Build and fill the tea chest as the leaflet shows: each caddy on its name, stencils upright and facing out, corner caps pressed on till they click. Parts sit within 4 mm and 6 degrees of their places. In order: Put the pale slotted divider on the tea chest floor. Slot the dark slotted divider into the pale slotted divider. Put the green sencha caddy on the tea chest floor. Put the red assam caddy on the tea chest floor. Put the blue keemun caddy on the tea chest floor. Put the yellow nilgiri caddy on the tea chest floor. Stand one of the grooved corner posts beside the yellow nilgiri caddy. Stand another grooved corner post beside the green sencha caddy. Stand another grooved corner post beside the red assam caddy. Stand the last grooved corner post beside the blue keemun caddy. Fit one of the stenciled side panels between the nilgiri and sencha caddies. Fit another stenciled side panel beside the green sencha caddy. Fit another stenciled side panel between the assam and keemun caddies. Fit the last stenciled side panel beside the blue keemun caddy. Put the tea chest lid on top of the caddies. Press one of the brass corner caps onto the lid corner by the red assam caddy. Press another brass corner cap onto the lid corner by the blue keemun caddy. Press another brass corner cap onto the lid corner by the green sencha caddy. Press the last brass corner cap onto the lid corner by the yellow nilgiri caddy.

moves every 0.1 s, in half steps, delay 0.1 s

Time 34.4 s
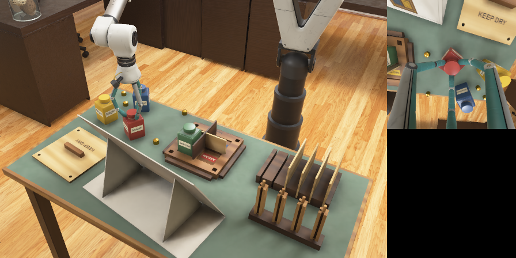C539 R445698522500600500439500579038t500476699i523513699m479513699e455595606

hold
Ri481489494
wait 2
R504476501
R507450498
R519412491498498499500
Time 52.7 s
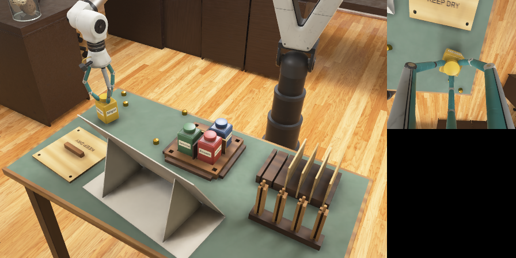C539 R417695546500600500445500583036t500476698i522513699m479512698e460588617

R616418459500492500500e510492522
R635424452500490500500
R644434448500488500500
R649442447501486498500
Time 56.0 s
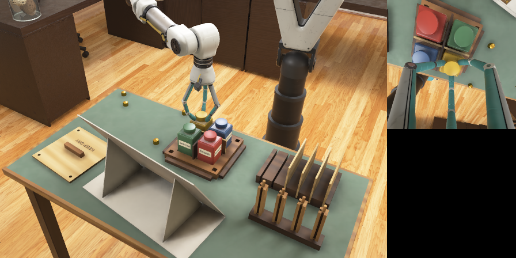C539 R507693513499600500426500567036t500476698i522512699m479512698e452606581

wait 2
R504498501
Rt500511497i484490494m515492495
Rt500504499i493496498m506497498
Rt500499500i501500500m499500500
Rt500499500i501500500m499500500
Rt500498500i501501500m499501500
Rt500498500i501501500m498501500
hold
R502480501
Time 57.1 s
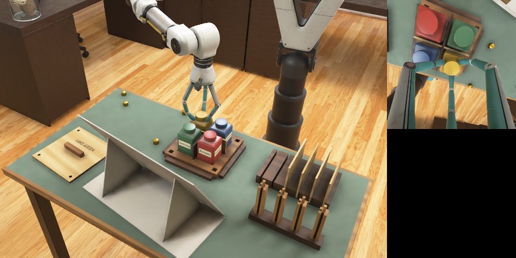C539 R507693513499600500426500567041t500473698i524514699m477513698e452606581

R504458499t500499501i499500500m500500501
R508438486t500505501i494497500m505497501
R519430470502496501500t500510501i491495501m509495501
R535432435500490500500t500501500i499499500m501499500
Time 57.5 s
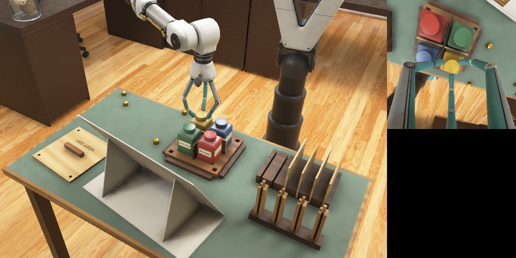C539 R507688512499600500426500567041t500473699i523513699m477513699e452605580

R551440402502484501500t500506499i492495498m508495498
R564450373500476500500t500504500i497498500m503498500
R570460358500470500500t500506499i493496499m507496499
R573468355500466500500t500499501i502501501m499501501e545506338
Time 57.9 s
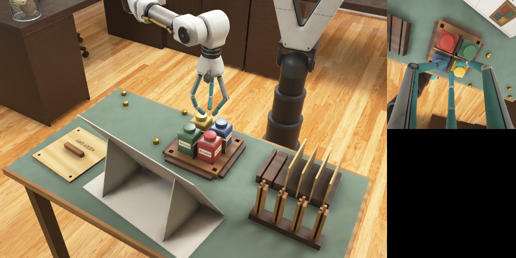C539 R513678498499600500421500561022t500482699i514508698m485508699e453607562

R575470355500464500500t500500501i501501501m499501501
R573472355498462501500i502501501
R574472353498462501500t500501500
R573476355498462499500
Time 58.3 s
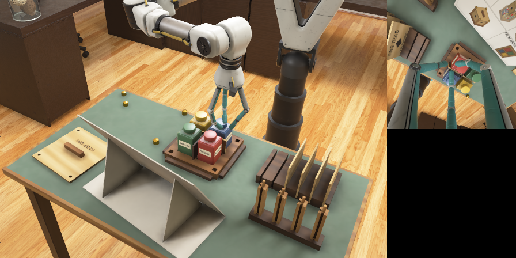C539 R525673474500600501410499544022t500483700i515509700m485509700e462608534

R573478355498464499500
R573486355498466499500
R573496355498468499500
R567512369498474501500
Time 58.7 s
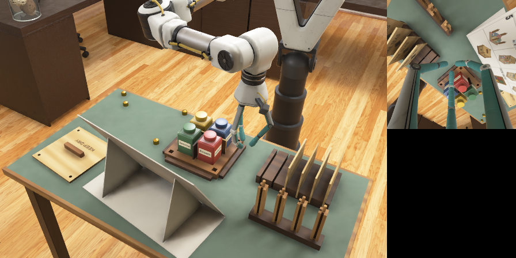C539 R537670449500600501403500523022t500483700i515509700m485509700e477606512

R556528391498480501500
R538542428
R520546460496494499500
R508538486
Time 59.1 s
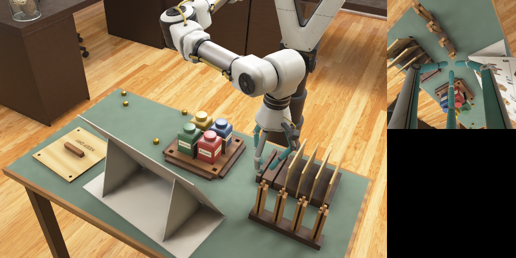C539 R547674429499600502401499511022t500483700i515509700m485509700e493606498

hold
hold
hold
hold
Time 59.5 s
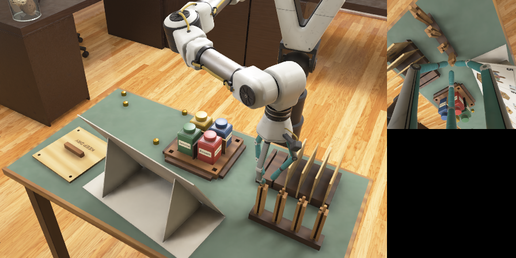C539 R548679427500600500400500510022t500483700i515509700m485509700e494608498

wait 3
R502498501
hold
hold
R499514502
R497530503t500503500i497498500m503498500
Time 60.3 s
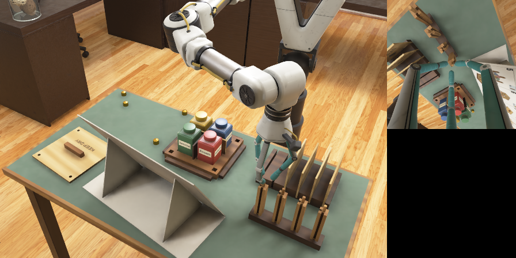C539 R548679427500600500400500510022t500483700i515509700m485509700e494608498

R497538503t500505500i495497500m505497500
R499534502t500505500m505497500
R503522503t500505500i495497500m505497500
R504510501t500504499i495497498m505497498
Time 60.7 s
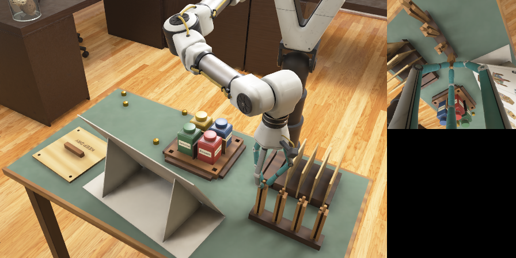C539 R547685427500600500400500510011t500488700i511506700m490506700e494611499

R504502501t500508497i490494496m510494496
Rt500501500i499500500m501500500
Rt500502499i497499499m503498499
Rt500506498i492496497m508495497
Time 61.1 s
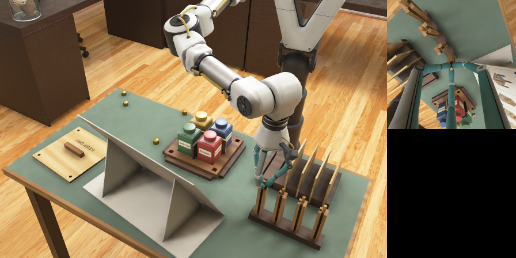C539 R547686427500600500400500510005t500491699i508505699m492505699e494611499

Ri491495496m510494496
Rt500506498
R502484501
R502462501
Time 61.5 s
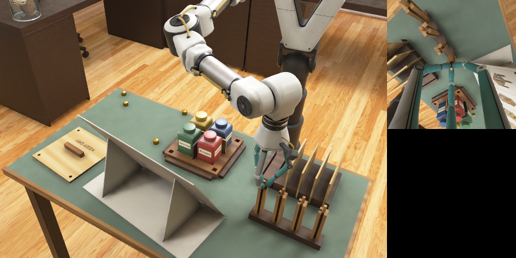C539 R547686427500600500400500510004t500492699i507504699m493504699e494611499

R501432513500498500500
R498410535500492500500
R491400566500484500500
R486402600500472500500
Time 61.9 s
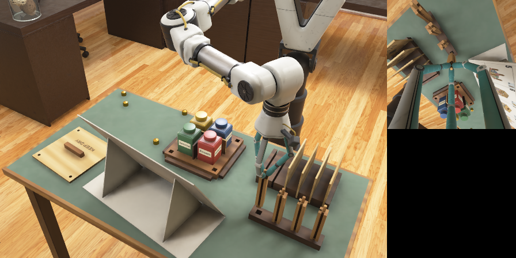C539 R547675430500600500400500507004t500492699i507504699m493504699e492607499

R476414626501460502500
R472426642502448501500
R465438650502440501500
R459448650502434501500
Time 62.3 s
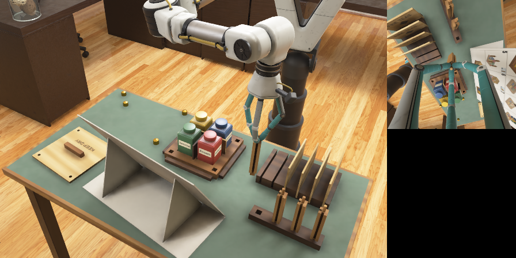C539 R542661450500600499401500484004t500492699i507504699m493504699e479601509

R454454651504428501500
R450456650504422501500
R445458648504420501500
R441460647504420501500
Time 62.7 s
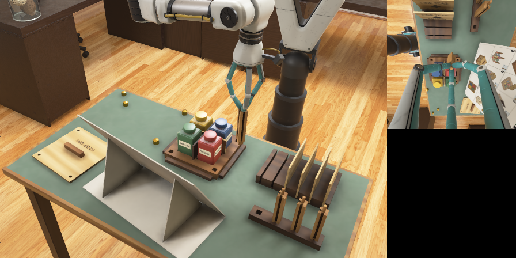C539 R534653475500600499416499445004t500492699i507504699m493504699e466598525

R435460646504420501500
R431460645504422501500
R426464641504426501500
R423472638502430501500
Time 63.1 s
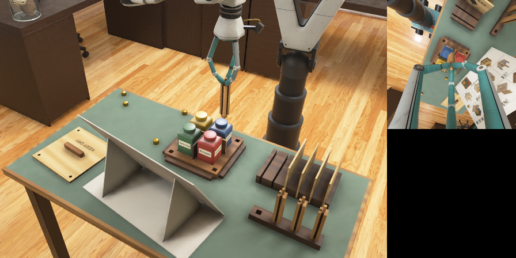C539 R522647499500600499449499414004t500492699i507504699m493504699e455595548

R423494630502440501500
R429524615502450501500
R439564595504464501500
R452602572504474501500
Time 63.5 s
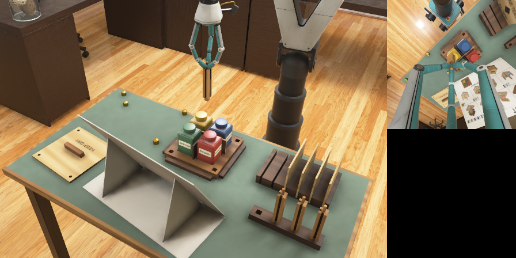C539 R509647520500600499481499402004t500492699i507504699m493504699e451593581

R467628549502484501500
R481636530502490501500
R491620516
R498594508
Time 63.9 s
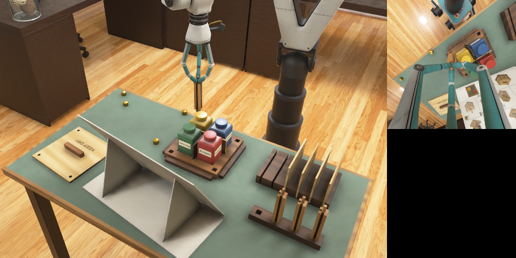C539 R503668529500600500490500400004t500492699i507504699m493504699e454593601

R501560502
R503530503
R504510501
hold
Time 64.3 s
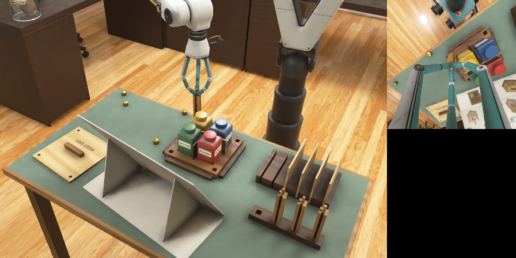C539 R503678529500600501491501400004t500492699i507504699m493504699e454595602

hold
hold
hold
hold
hold
